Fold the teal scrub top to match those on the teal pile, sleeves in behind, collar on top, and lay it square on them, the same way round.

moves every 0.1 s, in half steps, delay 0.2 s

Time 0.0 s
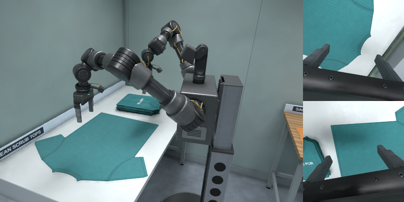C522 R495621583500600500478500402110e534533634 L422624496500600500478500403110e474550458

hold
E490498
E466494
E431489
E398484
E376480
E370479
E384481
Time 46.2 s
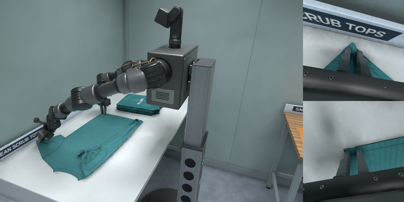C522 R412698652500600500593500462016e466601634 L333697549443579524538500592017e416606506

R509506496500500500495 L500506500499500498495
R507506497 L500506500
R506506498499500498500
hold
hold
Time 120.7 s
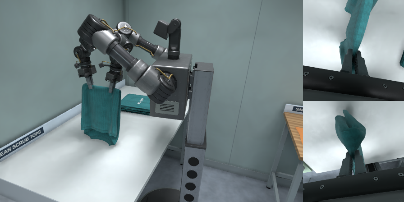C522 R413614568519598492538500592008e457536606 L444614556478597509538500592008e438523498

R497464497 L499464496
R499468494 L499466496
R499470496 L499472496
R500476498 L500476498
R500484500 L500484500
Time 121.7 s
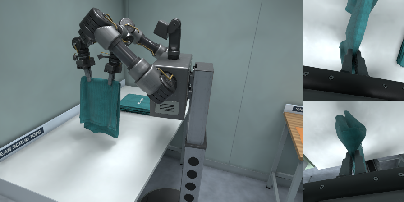C522 R413602567519598492538500592008e461530598 L444602554477597509538500592008e442517492

hold
hold
hold
hold
hold
hold
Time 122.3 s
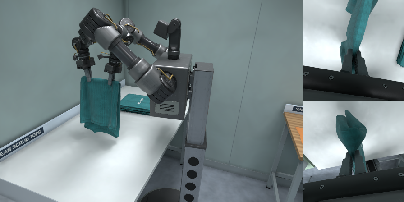C522 R413602567519598492538500592008e461530598 L444603554477597509538500592008e442517492

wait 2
R503498505500502500500 L502498501502504500500
R507498513500506500500 L503496505502506500500
R511496520502510500500 L506496509502510500500
R514496524502512500500 L509496512500512500500
R517494527502514500500e510484543 L509496512500514500500e506494501
R519494530500514500500e509482549 L509494512502516500500
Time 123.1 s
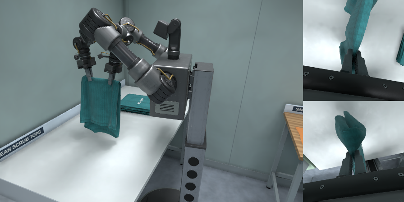C522 R414602569519598492542500591008e461529602 L444602555478597511542499591008e442517491

R520494532500516500500e510486553 L509494514502518500500
R520494534502518500500e513486555 L512494516501518498500
R523494538501520498500e517484554 L510494518501520498500
R526492539501522498500e517486558 L510492518502522500500
R528492541501524498500e518492561 L511492520502524500500
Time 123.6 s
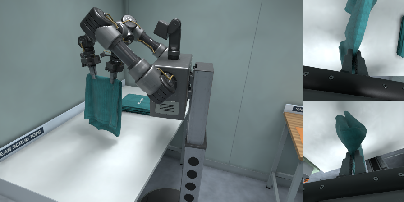C522 R418601577518598490553499585008e464526614 L447601559480597514554498584008e443517492

R528492543502524500500 L511492522502524500500
R531492544501524498500 L511492522501524498500
R531492544501524498500e526490560 L511492522501524498500
R531492544501526498500e532486556 L512492524501526498500
R533492544501526498500e533488556 L510492526502526500500
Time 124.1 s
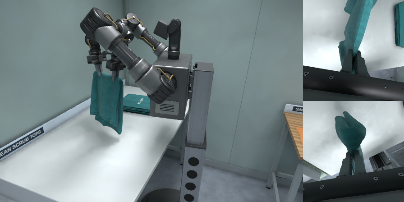C522 R425599587517598488569497573008e468524630 L449599564484597519569497572008e442517493

R533492544501526498500 L510492526502526500500
R533492544501524498500 L510492526501526498500
R533492544501524498500 L508492527501526498500
R532492542501526498500 L506492525501524498500
R532492540501526498500 L508492525501524498500
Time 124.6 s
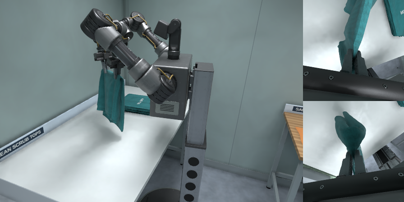C522 R433598598516598485583495556008e476522644 L452597570490597523583495556008e442518495

R533492537501524498500 L508492527501524498500
R533492537501522498500e540492540 L508494527502524500500
R531492536501522498500e545486533 L506494525502522500500
R529492534501522498500e542488531 L505494523500522500500
R528494531500520498500e536498533 L505494521500520498500
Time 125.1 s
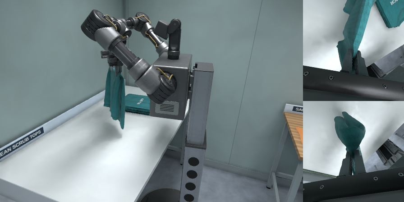C522 R441596608514598483592493538008e484522656 L453596577497597525592493538008e442519498

R525494527500518498500e530502532 L505494521500520498500
R522494526500516498500 L505494521501518498500
R520494522502514500500 L505494519501516498500
R519496518502514500500 L504496516502512500500
R516496515502512500500 L503496512500510500500
